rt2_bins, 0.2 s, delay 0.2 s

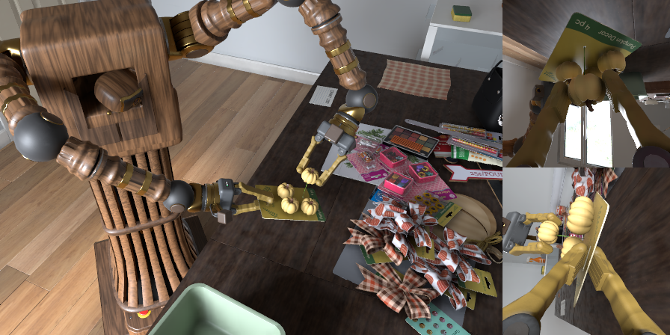R 444 289 84, 20 95 -22, -4 -21 -98, 0. L 440 404 128, 27 -70 -67, 84 51 -19, 39. Camera 1084 17 787, -71 26 -65, 35 94 -1

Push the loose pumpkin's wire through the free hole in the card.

0 128 128 128 128 128 128 255 129 125 118 128 128 128 169
